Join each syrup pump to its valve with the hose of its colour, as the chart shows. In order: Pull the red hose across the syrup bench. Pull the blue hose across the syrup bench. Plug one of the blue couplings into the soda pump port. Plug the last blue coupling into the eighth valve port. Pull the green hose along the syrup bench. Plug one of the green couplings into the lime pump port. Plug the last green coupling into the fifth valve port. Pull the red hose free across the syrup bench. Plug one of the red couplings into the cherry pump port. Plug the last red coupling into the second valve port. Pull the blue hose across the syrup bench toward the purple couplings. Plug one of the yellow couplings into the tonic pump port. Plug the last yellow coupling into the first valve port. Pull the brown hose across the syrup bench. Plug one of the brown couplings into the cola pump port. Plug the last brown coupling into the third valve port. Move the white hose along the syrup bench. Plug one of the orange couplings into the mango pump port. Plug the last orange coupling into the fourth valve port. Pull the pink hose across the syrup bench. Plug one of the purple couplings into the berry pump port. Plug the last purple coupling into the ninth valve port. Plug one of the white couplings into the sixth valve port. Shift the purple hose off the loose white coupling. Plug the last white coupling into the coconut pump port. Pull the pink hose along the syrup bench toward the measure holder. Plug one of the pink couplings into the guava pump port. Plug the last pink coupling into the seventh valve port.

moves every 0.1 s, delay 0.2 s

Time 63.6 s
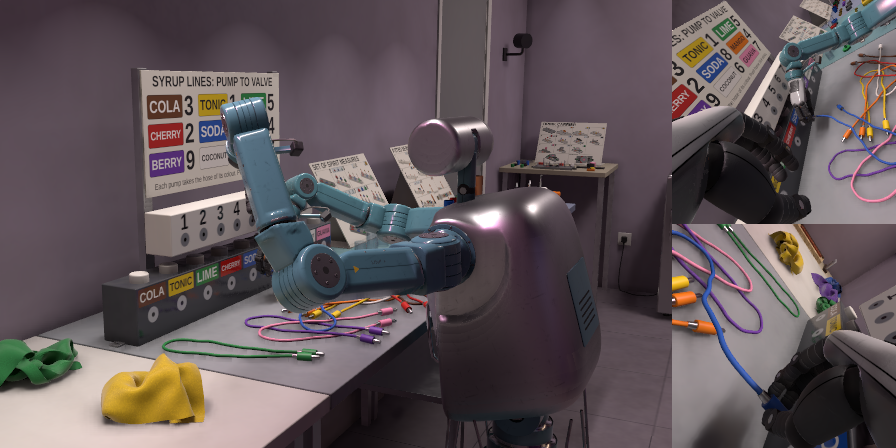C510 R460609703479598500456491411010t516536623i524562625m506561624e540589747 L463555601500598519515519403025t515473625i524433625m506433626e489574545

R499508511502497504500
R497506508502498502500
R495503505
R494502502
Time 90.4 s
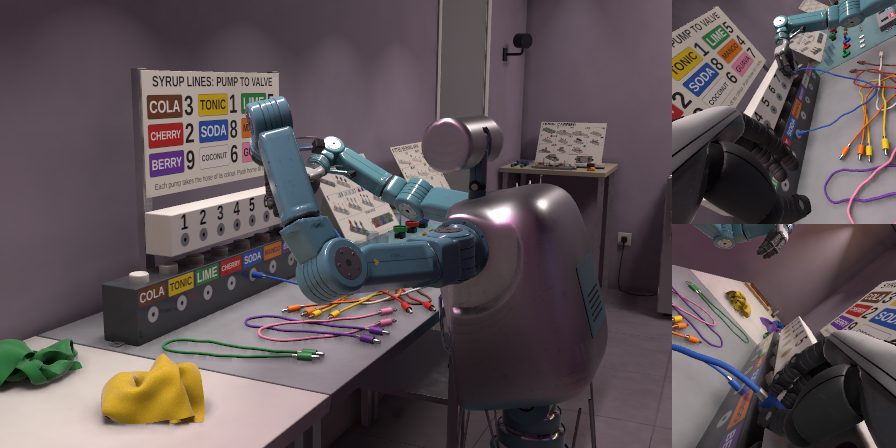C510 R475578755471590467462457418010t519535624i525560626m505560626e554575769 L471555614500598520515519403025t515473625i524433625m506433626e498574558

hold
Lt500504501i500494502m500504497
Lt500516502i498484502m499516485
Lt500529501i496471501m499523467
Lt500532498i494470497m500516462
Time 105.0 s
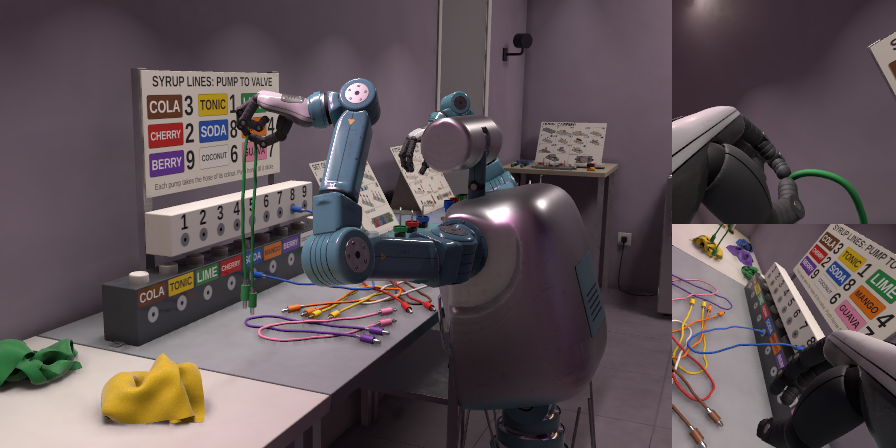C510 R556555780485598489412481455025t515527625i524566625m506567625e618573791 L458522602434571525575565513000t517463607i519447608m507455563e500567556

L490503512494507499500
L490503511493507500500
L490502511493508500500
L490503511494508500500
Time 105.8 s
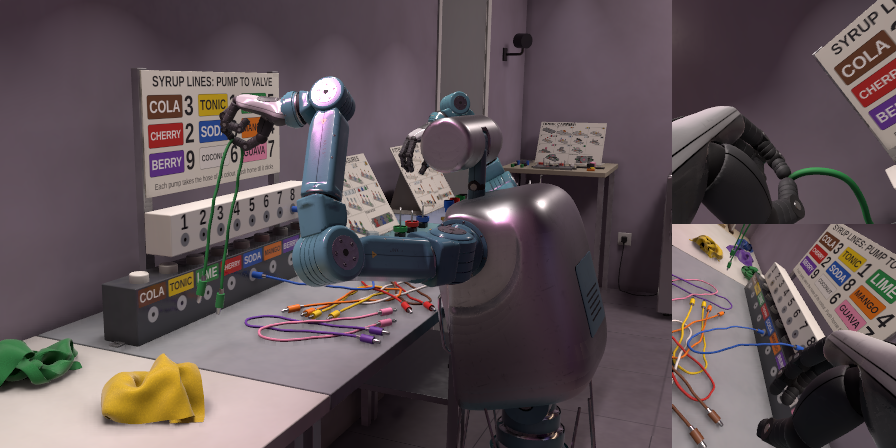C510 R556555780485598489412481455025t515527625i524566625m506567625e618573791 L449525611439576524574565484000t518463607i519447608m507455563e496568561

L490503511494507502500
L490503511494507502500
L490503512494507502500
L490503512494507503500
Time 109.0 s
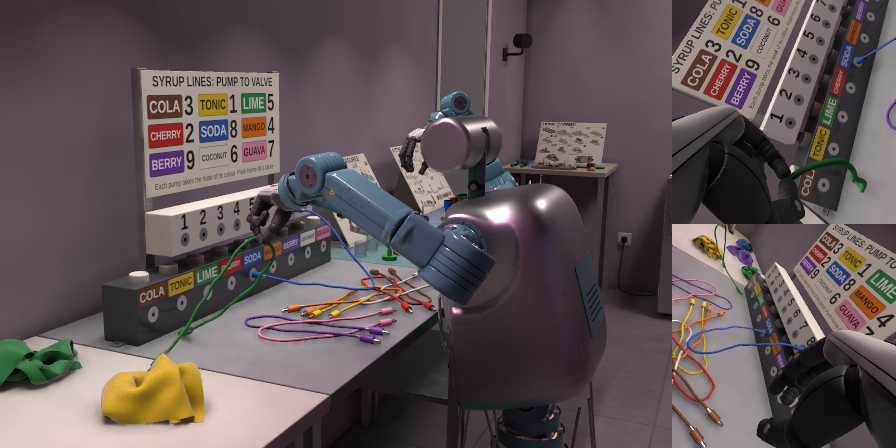C510 R556555780485598489412481455025t515527625i524566625m506567625e618573791 L465572596454588511543533416000t518463607i519447608m507455563e550567534

L523535474495502491500
L523536475495501491500
L522537476495501491500
L521538477495501490500
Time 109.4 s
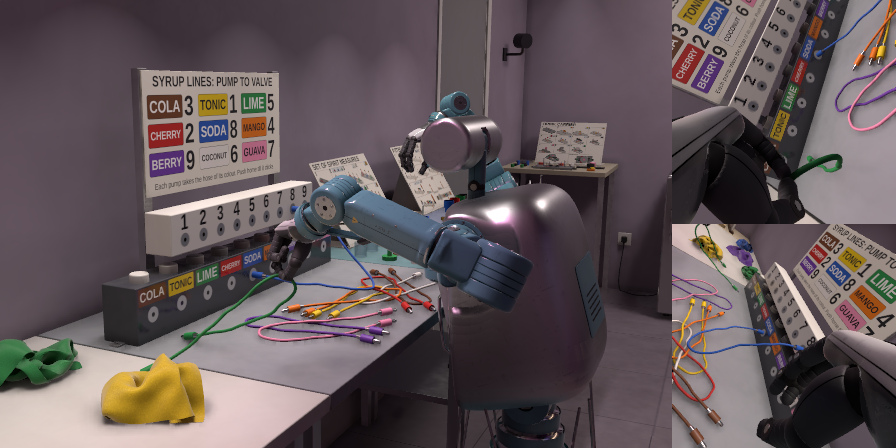C510 R556555780485598489412481455025t515527625i524566625m506567625e618573791 L476588585465593506544522413000t518463607i519447608m507455563e563570534

L520539477496501490500
L520539477496501490500
L519538477496501490500
L516536481497500491500
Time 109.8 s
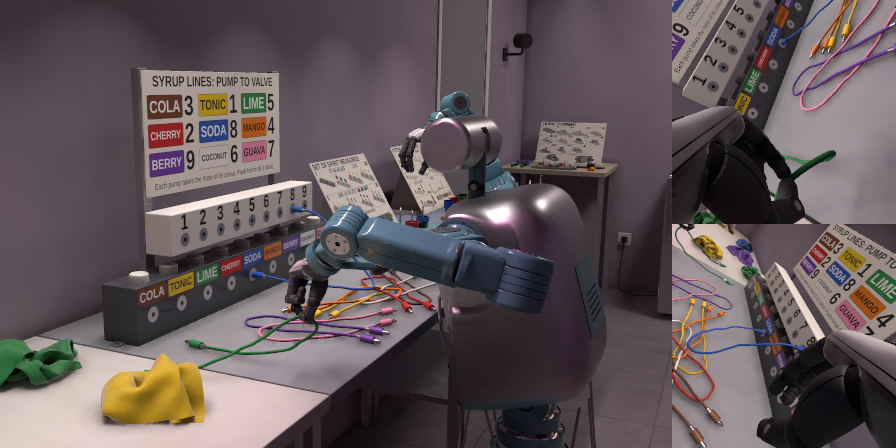C510 R556555780485598489412481455025t515527625i524566625m506567625e618573791 L486605575478598501545511411000t518463607i519447608m507455563e572572536

L513534485498500493500
L509530487499500494500
L506525490499500495500
L503515495
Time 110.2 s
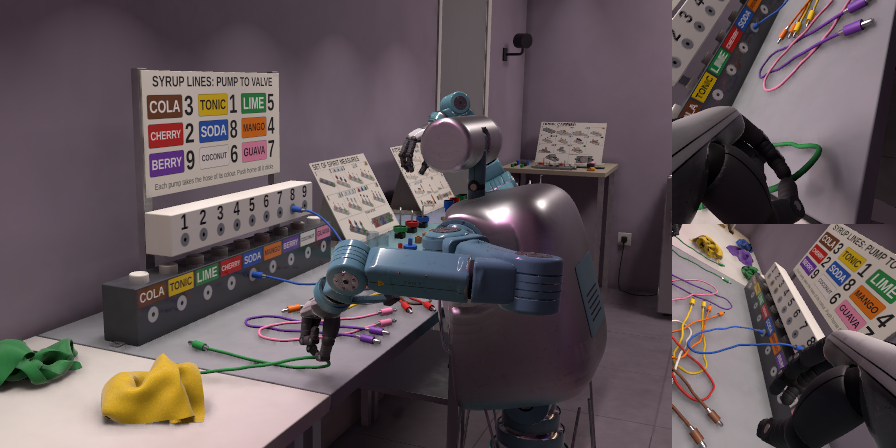C510 R556555780485598489412481455025t515527625i524566625m506567625e618573791 L492619567489599498545503411000t518463607i519447608m507455563e575573536

hold
L500500500500500500500
hold
hold
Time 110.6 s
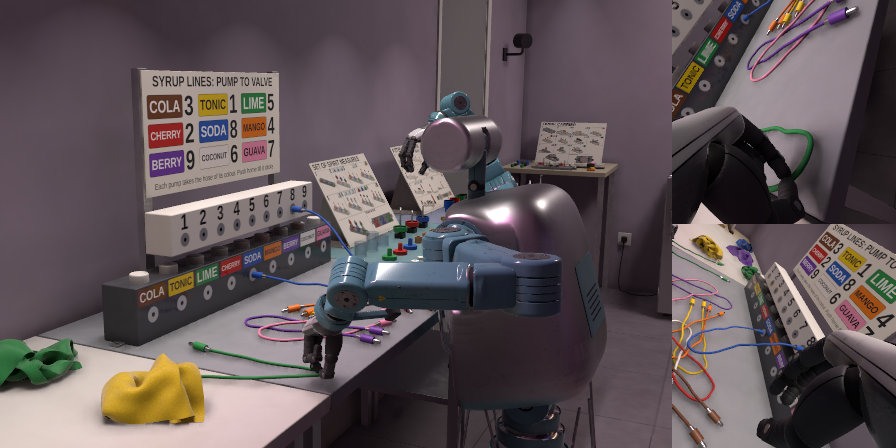C510 R556555780485598489412481455025t515527625i524566625m506567625e618573791 L493623566491600498545502411000t518463607i519447608m507455563e575573536

Lt501494500i500504502m500501503
Lt501505511i499485515m499503521
Lt500530518i501462518m498485550
Lt496545514i504452511m498447557
Lt499540505i503468502m499443538
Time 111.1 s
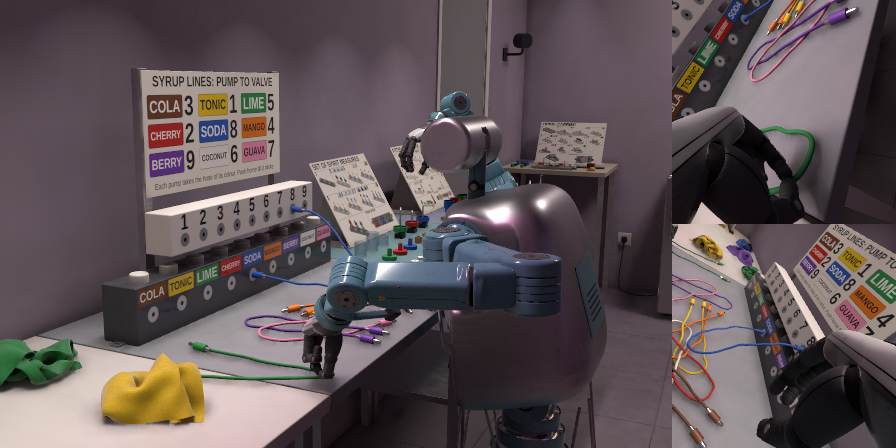C510 R556555780485598489412481455025t515527625i524566625m506567625e618573791 L493623566491600498545502411000t518465614i518440620m506459576e575573536

Lt499521499i505482497m502460512
Lt500510498i503493498m502481500
Lm501489500
hold
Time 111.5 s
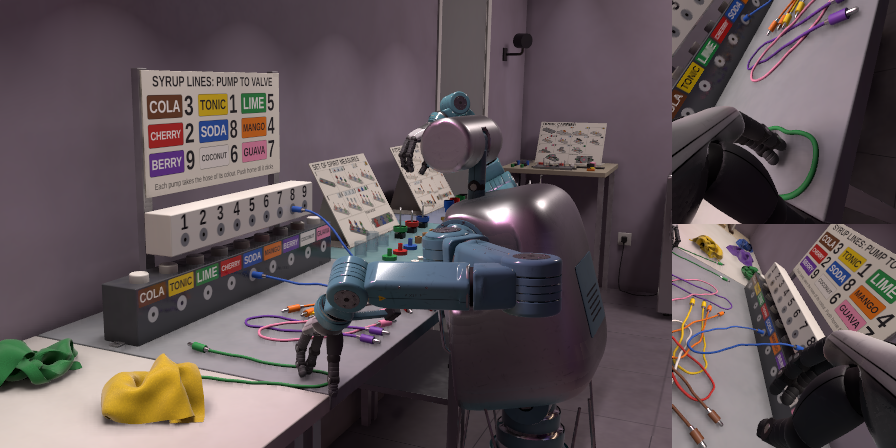C510 R556555780485598489412481455025t515527625i524566625m506567625e618573791 L493623566491600498545502411094t516509624i523397625m506403626e575573536

Lt499498501i500501501m500501500
L497490502500504500500t499492501i500507501m500509499
L492476505500509501500t499487501i500512501m500511500
L484469510500513501500t500487501i500513500m500512500
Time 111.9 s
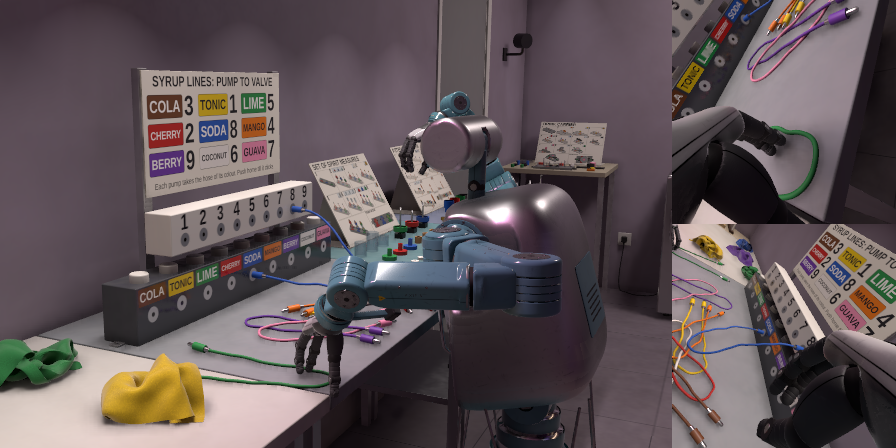C510 R556555780485598489412481455025t515527625i524566625m506567625e618573791 L493623566492600498544502410096t515511623i524396625m506397626e574573536

L477469516499516502500i500511500m500512500
L472475520499517502500i500511500m500512500
L470481523500517502500t500498498i500512500m500512500
L468488525500517502500t500493499i500511500m500512500
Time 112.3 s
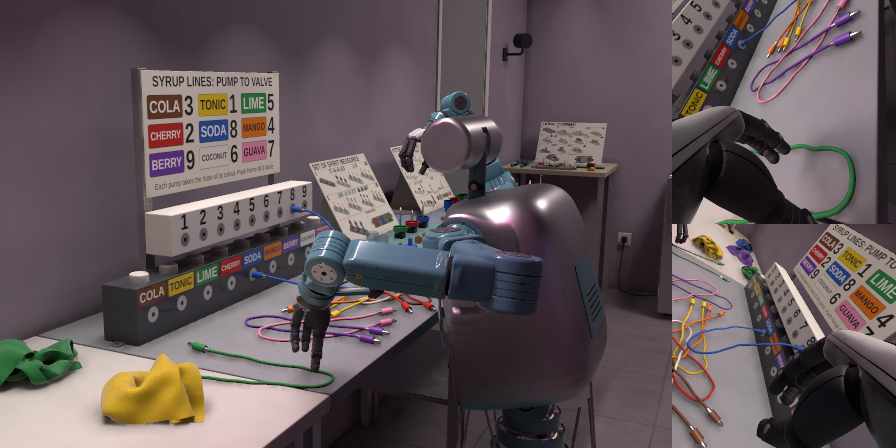C510 R556555780485598489412481455025t515527625i524566625m506567625e618573791 L485610571489599499525502403069t515496626i524412625m506412625e559572534

L466493526500517502500t500491500i500512500m500512500
L464497528500518502500t500489500i500512500m500512500
L463500529500518502500t500489500i500506500m500505500
L462502530500517502500t500490500i500505500m500504500
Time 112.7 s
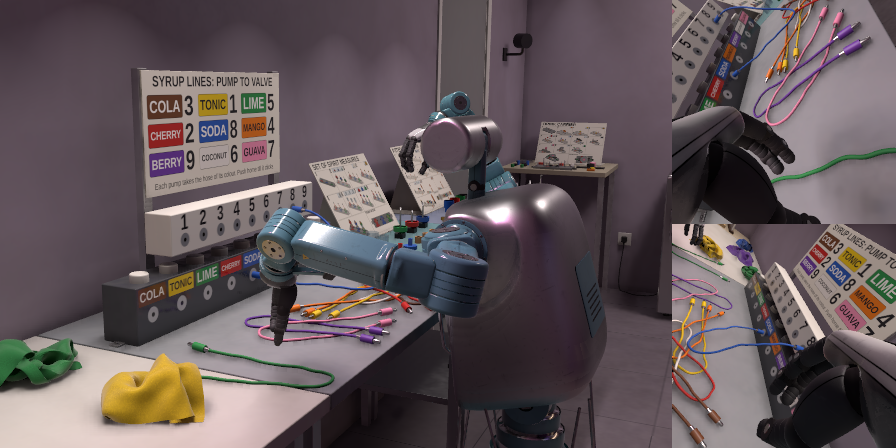C510 R556555780485598489412481455025t515527625i524566625m506567625e618573791 L471605582487599502500502400047t515489625i524427626m506427625e535573536

L461502531500517502500t500489500
L460502532500517502500t500498499i500504499m500504499
L460503532500516502500t500499500i500501500m500501500
L463502529500515503500t500499500
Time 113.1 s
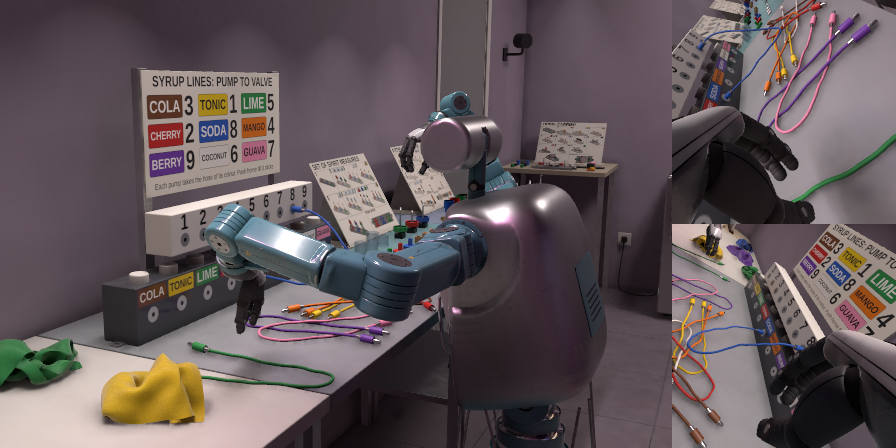C510 R556555780485598489412481455025t515527625i524566625m506567625e618573791 L454606595486599506473502404028t515476625i524433626m506433625e511577547

L466501526500514503500t500492499i500502499m500502499e461501540
L472502520501513502500t500497500i500499500m500499500e468497537
L479505515501511501500t500498500i500499500
L488505509500507501500
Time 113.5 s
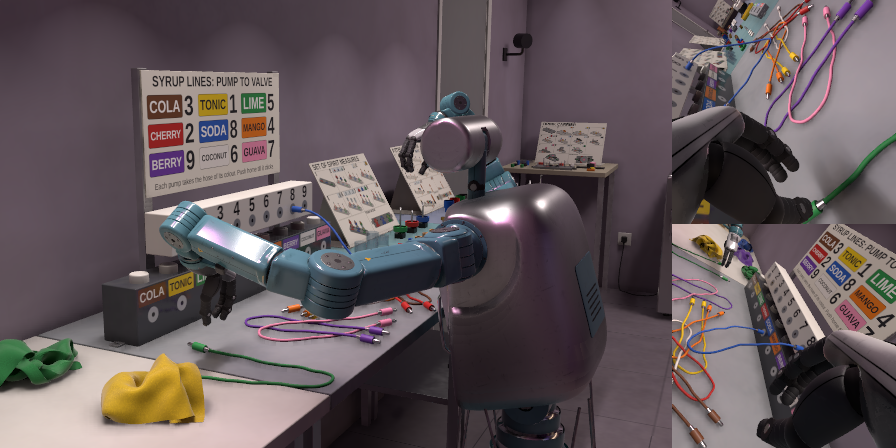C510 R556555780485598489412481455025t515527625i524566625m506567625e618573791 L438607607485598511453502412022t515473624i524436625m506435625e493578563

L495502504
hold
L500500499500500501500
hold
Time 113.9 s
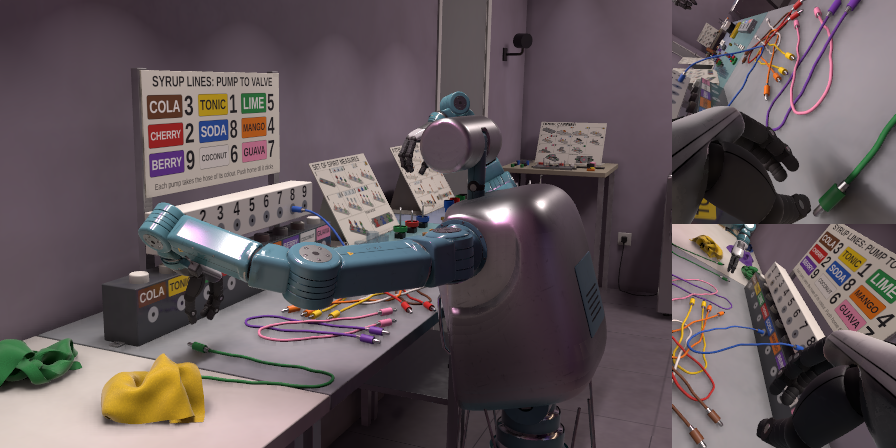C510 R556555780485598489412481455025t515527625i524566625m506567625e618573791 L434608611485598512445502417024t515473624i524434625m506433625e489578569

hold
L500511499500498500500
L501526497500496501500
L501532496500496501500
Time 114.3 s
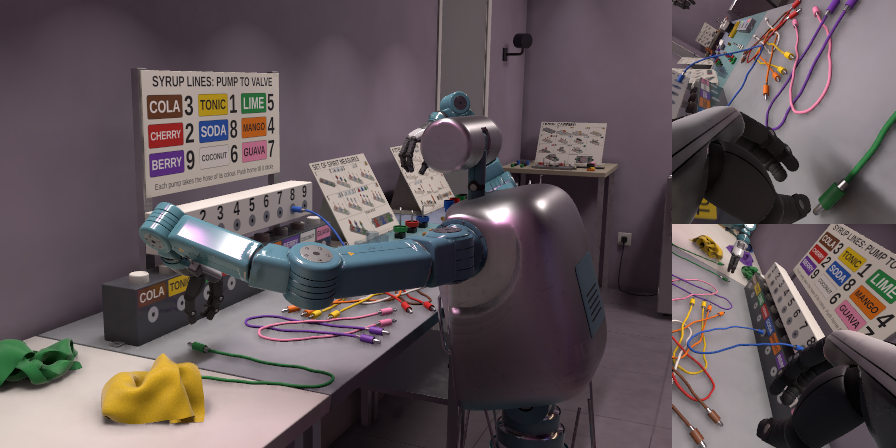C510 R556555780485598489412481455025t515527625i524566625m506567625e618573791 L434609610485598513445502417024t515473624i524434625m506433625e490579568

L500529497
L500521500
L500514500
L500507500
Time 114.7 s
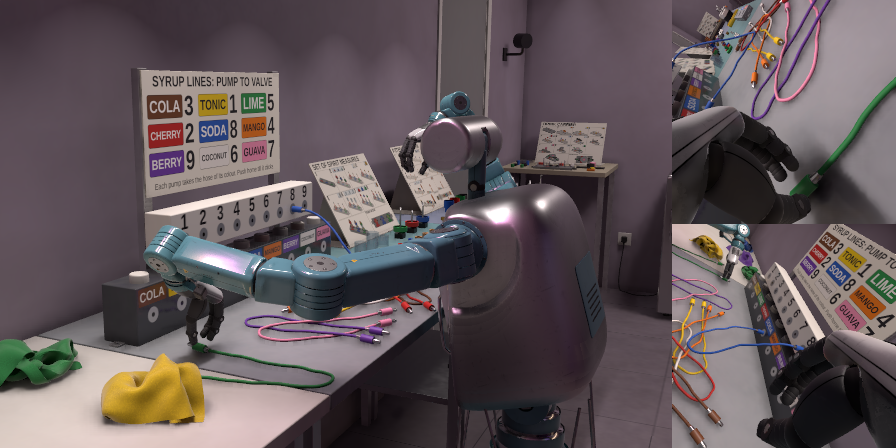C510 R556555780485598489412481455025t515527625i524566625m506567625e618573791 L434621609483598512449502414024t515473624i524434625m506433625e492583565

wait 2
Lt500499500m500501500
Lt500495500i500504500m500505500
hold
Lt500496500i500504500m500505500
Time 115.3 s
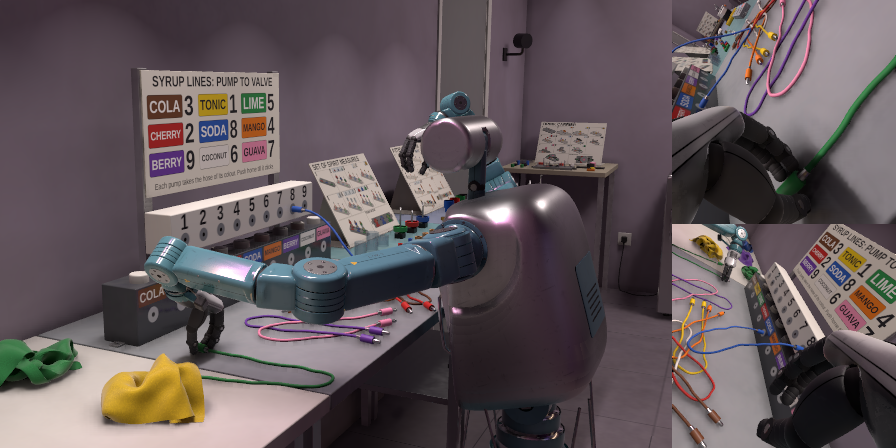C510 R556555780485598489412481455025t515527625i524566625m506567625e618573791 L434623609483598512449502414023t515472624i523434625m506434625e493584564

Lt500496500i500505500m500505500
Lt500496500m500505500
Lt500501500i500505500m500501500
Lt500493498i500503499m500503498
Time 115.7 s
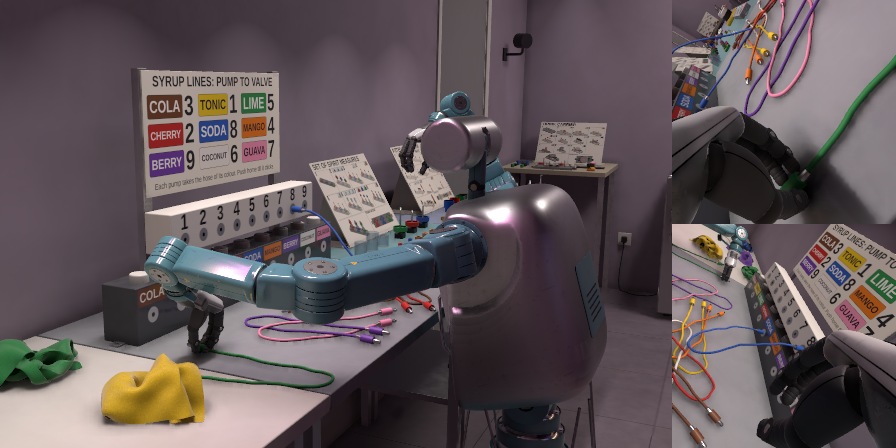C510 R556555780485598489412481455025t515527625i524566625m506567625e618573791 L434623610483598512449502414013t515467625i524438626m506440626e493584564

Lt501482494i499508497m500508496
Lt503472489i498512495m499513494
Lt503472488i498513495m499513494
Li498513495m499514493
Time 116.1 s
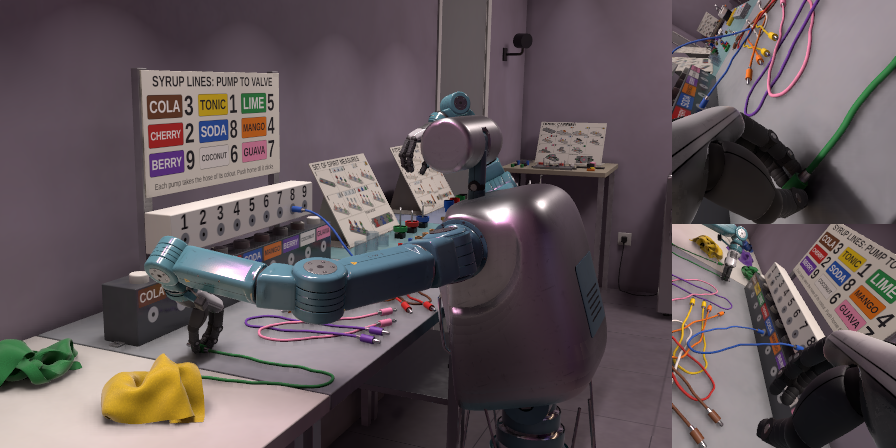C510 R556555780485598489412481455025t515527625i524566625m506567625e618573791 L434623610483598512449502414010t515466624i524440625m506441625e493584564

hold
hold
L501485502499499501500
L502467507
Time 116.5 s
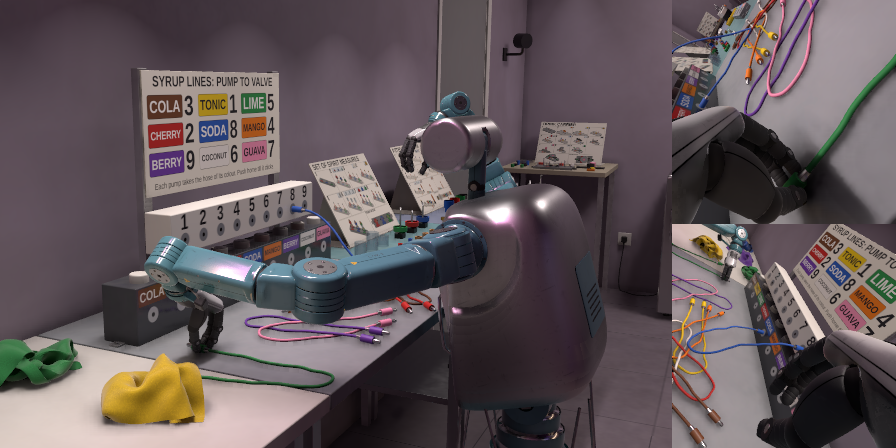C510 R556555780485598489412481455025t515527625i524566625m506567625e618573791 L434623610483598512449502414009t515465624i524440625m506441625e493584564

L504455518498499501500t502480492i498510496m500511495
L506456530497499501500t502481493i498509497m500510496e491483512
L507463540496498501500
L509471547496498501500
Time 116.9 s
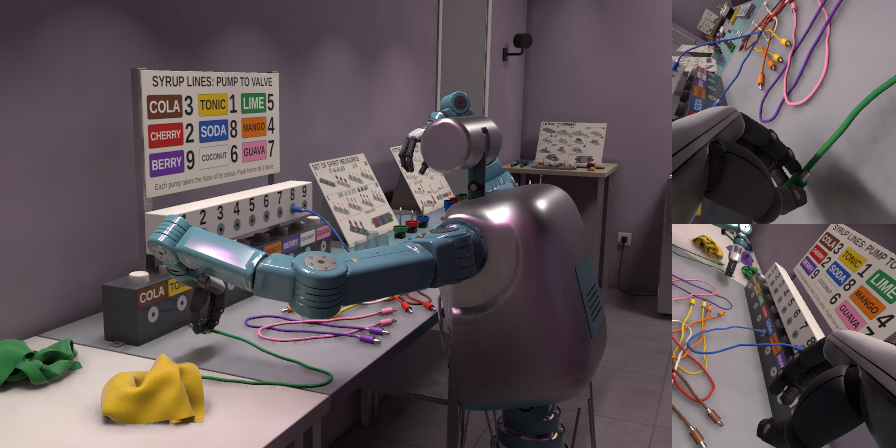C510 R556555780485598489412481455025t515527625i524566625m506567625e618573791 L435609615482598509450499413010t515465624i524440625m506441625e491578567

L510483552496498501500
L511494555496498501500
L512505555496499501500
L511512554497499501500e490499526
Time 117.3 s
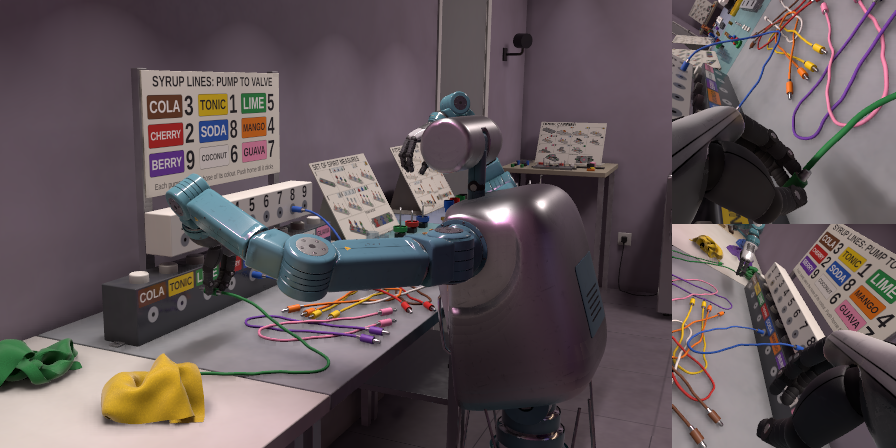C510 R556555780485598489412481455025t515527625i524566625m506567625e618573791 L439599635480598502453493412010t516465624i524440625m507441625e485575577

L509517549498499501500
L507517544498499501500t502478492i498511496m499512495
L500516537t503476490i498512496m499513494
L495511528499499501500t502481493i498510497m499510495
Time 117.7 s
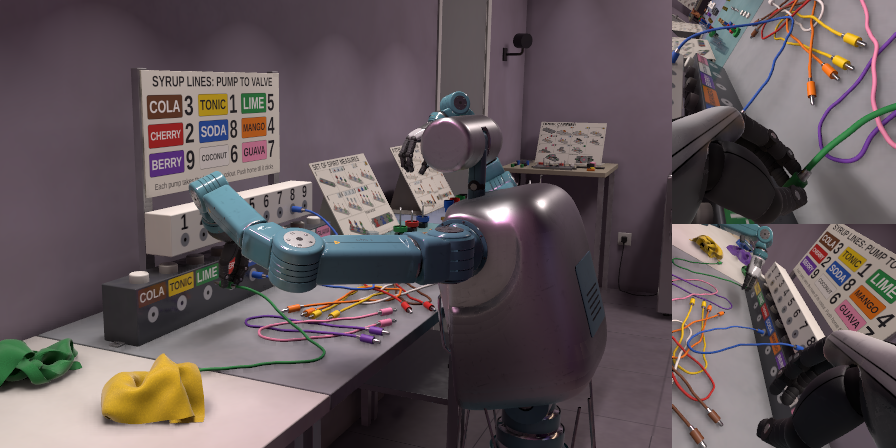C510 R556555780485598489412481455025t515527625i524566625m506567625e619573791 L443604657479598497454487412010t516465624i524440625m507441625e481576588

L495506515t502480492m499511495
Lt502481493m499510495
hold
hold
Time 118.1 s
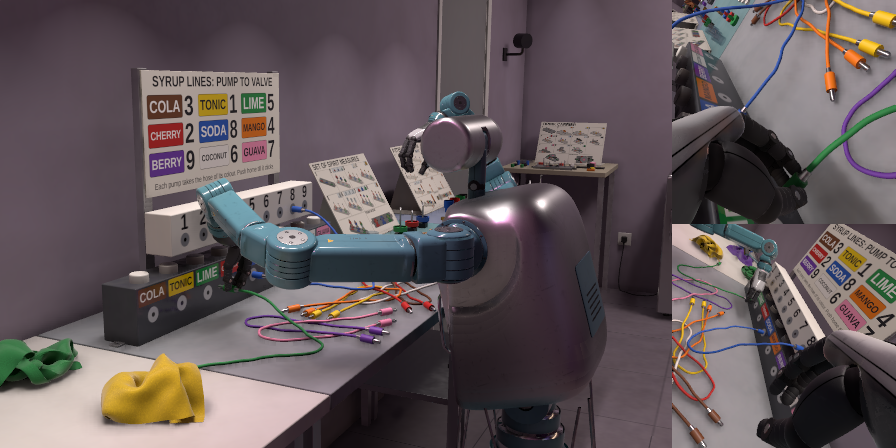C510 R556555780485598489412481455025t515527625i524566625m506567625e619573791 L442608667478597495455485412010t516465624i523440626m507441625e479576595

L494505497501501501500
L489510494
L488509496500501501500
L490505501
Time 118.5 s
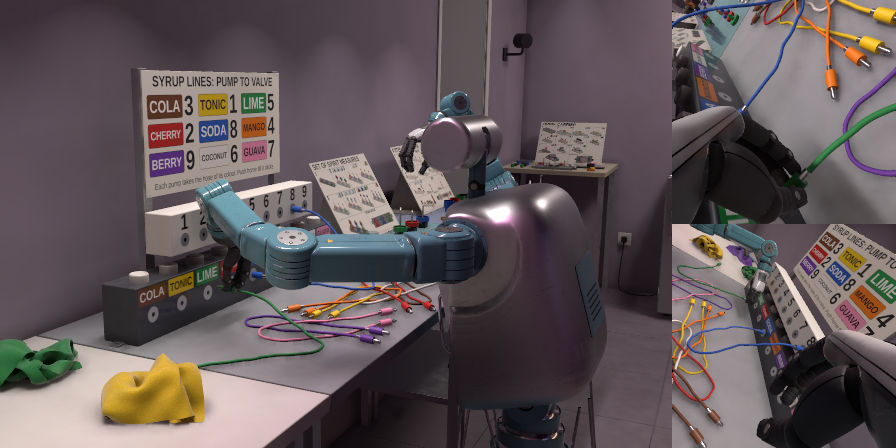C510 R556555780485598489412481455025t515527625i524566625m506567625e619573791 L440610666477597496455486412010t516465624i523440626m507441625e479577595

L492502503
L494501503
L496500502
L496500502
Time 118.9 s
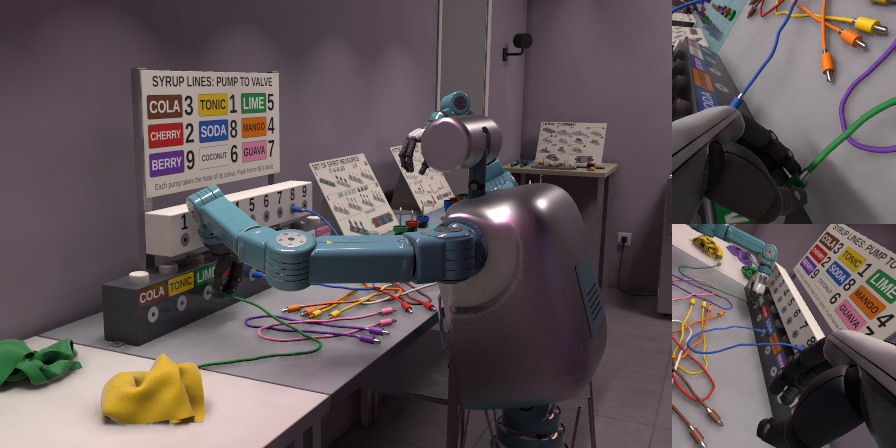C510 R556555780485598489412481455025t515527625i524566625m506567625e619573791 L436612666477597496454486412010t516465624i523440626m507441625e479578598

hold
Lt502480492i499510496m499511495
Lt502477491i498511496m499512495
Lt503474489i498513495m499514493
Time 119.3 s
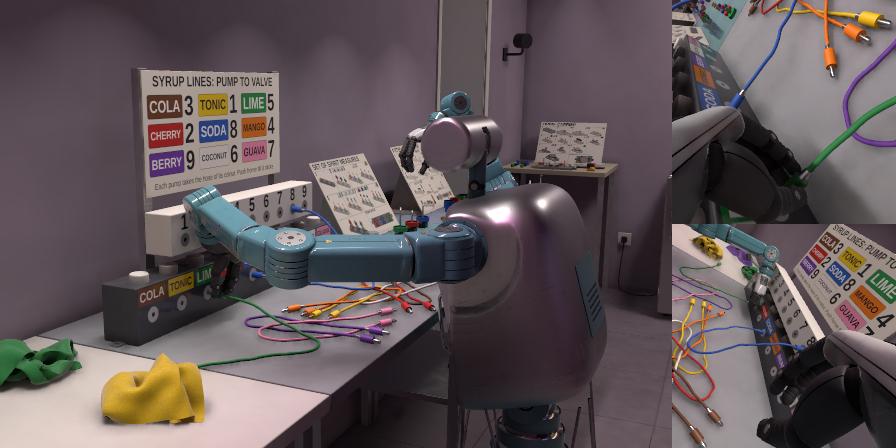C510 R556555780485598489412481455025t515527625i524566625m506567625e619573791 L435612667477597496454485412010t516465624i523440625m507441625e479578599

L499499500501500501500t503473489
L499498500502500503500
L498498500503500505500
L497498501503500506500
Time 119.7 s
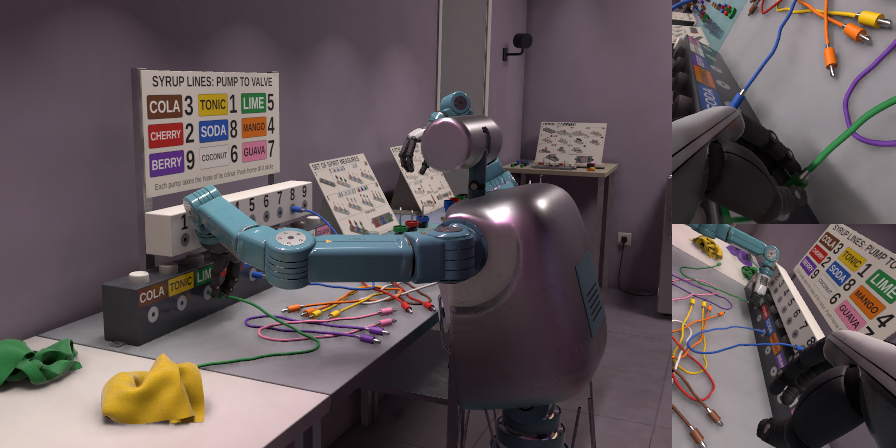C510 R556555780485598489412481455025t515527625i524566625m506567625e619573791 L435612667475597497454486412009t516465624i524440625m508441625e479578598

L496498502503500505500
L495499502
L493500502
L494501502
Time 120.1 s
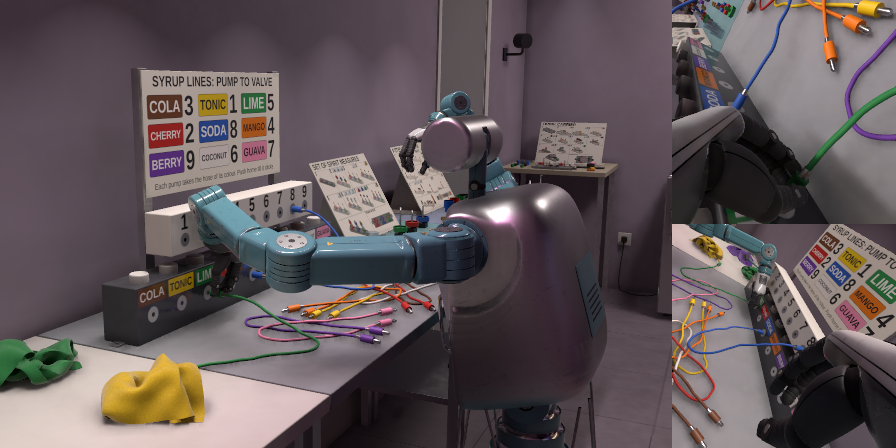C510 R556555780485598489412481455025t515527625i524566625m506567625e619573791 L434611667469595501455486412009t517464624i524440625m508441625e479578596

L494500502500499501500
hold
hold
L495501500
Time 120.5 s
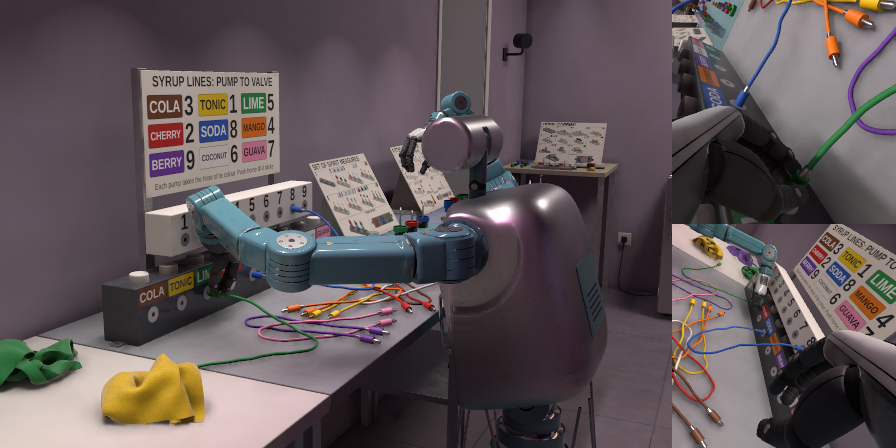C510 R556555780485598489412481455025t515527625i524566625m506567625e619573791 L433611668469595500455486412009t518464624i524440625m508441625e479578597

hold
hold
L494500500t499475489
L493500500
